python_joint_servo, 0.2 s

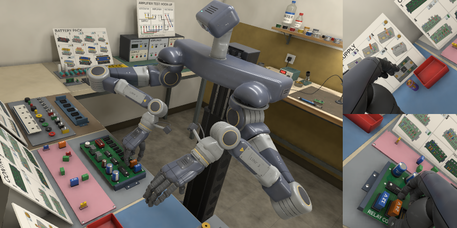R joints 27 81 -110 132 34 -93 111, 342 -61 54, 0 3 -100, 100 0 0, 22, tips 15 21 124, 15 72 126, 6 43 67, -10 41 59, -22 41 53. L joints 73 62 -64 128 56 -84 27, 440 235 191, 19 -4 -98, -96 20 -20, 96, tips 15 12 123, 21 -106 124, 4 -106 125, -13 -107 122, -28 -104 102. Torso joints 560. Base. Camera 832 599 741, -62 -62 -48, -75 64 14
right.servo_j([0.466, 1.405, -1.922, 2.296, 0.593, -1.617, 1.930])
right.gripper.move(0.022)
right.move_thumb(0.015, 0.021, 0.124)
right.move_index(0.015, 0.072, 0.126)
right.move_middle(0.006, 0.043, 0.067)
right.move_ring(-0.010, 0.041, 0.059)
right.move_little(-0.022, 0.041, 0.053)
left.servo_j([1.280, 1.091, -1.121, 2.238, 0.983, -1.460, 0.472])
left.gripper.move(0.096)
left.move_thumb(0.015, 0.012, 0.123)
left.move_index(0.021, -0.106, 0.124)
left.move_middle(0.004, -0.106, 0.125)
left.move_ring(-0.013, -0.107, 0.122)
left.move_little(-0.028, -0.104, 0.102)
torso.move(0.560)
base.move(0.000, 0.000, 0.000)

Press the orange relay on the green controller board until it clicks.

right.servo_j([0.465, 1.420, -1.882, 2.308, 0.629, -1.637, 1.918])
right.gripper.move(0.023)
right.move_thumb(0.015, 0.020, 0.124)
right.move_index(0.015, 0.073, 0.125)
right.move_middle(0.006, 0.043, 0.073)
right.move_ring(-0.010, 0.040, 0.064)
right.move_little(-0.022, 0.040, 0.056)
